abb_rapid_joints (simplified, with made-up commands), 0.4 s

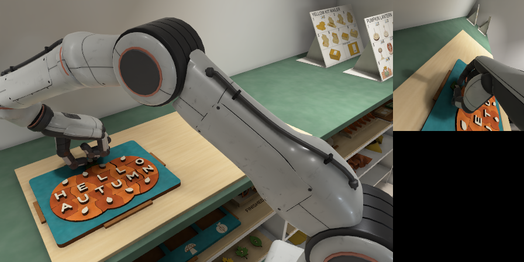R joints -4 47 65 -70 107 89, 706 -95 829, -2 -5 -100, -37 -93 6, 1, tips 25 49 155, 26 83 157, 9 61 103, -14 57 92, -30 56 83. Torso joints 397. Base. Camera 110 336 1313, 43 -75 -50, -87 -49 -3
MoveAbsJ [-4.2,46.7,65.3,-69.8,107.0,89.4], v10, fine, tool0;
g_MoveTo 1.5;
Set_thumb [24.7,49.4,154.9];
Set_index [25.9,83.4,157.0];
Set_middle [8.8,61.0,102.9];
Set_ring [-13.9,57.5,92.1];
Set_little [-30.4,55.8,83.5];
Set_torso [396.8];
Set_base [0.0,0.0,0.0];

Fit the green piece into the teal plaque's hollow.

MoveAbsJ [-4.2,46.3,64.8,-70.2,108.0,88.4], v30, fine, tool0;
g_MoveTo 15.6;
Set_thumb [23.7,38.4,154.9];
Set_index [23.9,94.4,156.0];
Set_middle [9.2,61.2,104.6];
Set_ring [-13.8,57.5,93.1];
Set_little [-30.4,55.8,85.0];
Set_base [-0.1,-0.1,0.0];
